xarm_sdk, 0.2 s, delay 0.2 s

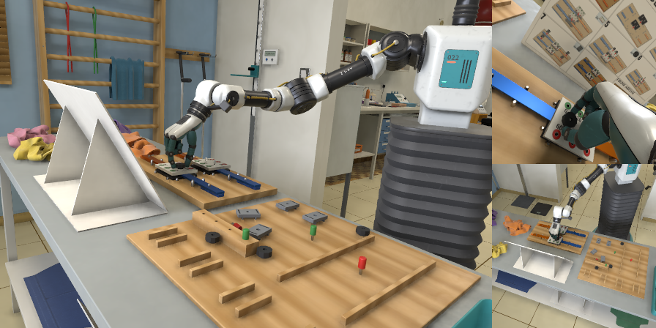R 455 -705 60, 0 0 -100, 87 -50 0, 14, tips 17 28 125, 15 68 126, 6 45 69, -10 42 62, -22 40 56. Base. Camera 1320 -193 315, -91 -33 -24, -36 93 7
arm.set_servo_cartesian([455.3, -705.5, 59.8, -180.0, 0.0, 60.2])
arm.set_gripper_position(122)
arm.move_thumb(16.7, 27.7, 124.6)
arm.move_index(14.9, 68.1, 125.6)
arm.move_middle(6.4, 44.9, 69.3)
arm.move_ring(-10.1, 41.5, 62.3)
arm.move_little(-21.7, 40.2, 56.1)
base.move(0.0, 0.0, 0.0)

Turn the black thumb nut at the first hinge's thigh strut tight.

arm.set_servo_cartesian([455.4, -705.5, 59.8, -179.9, 0.0, 60.1])
arm.set_gripper_position(61)
arm.move_thumb(-1.8, 33.7, 124.2)
arm.move_index(32.3, 62.5, 125.2)
arm.move_middle(6.4, 44.8, 69.4)
arm.move_ring(-10.2, 41.5, 62.6)
arm.move_little(-20.9, 40.3, 55.2)
base.move(0.0, 0.1, 0.0)
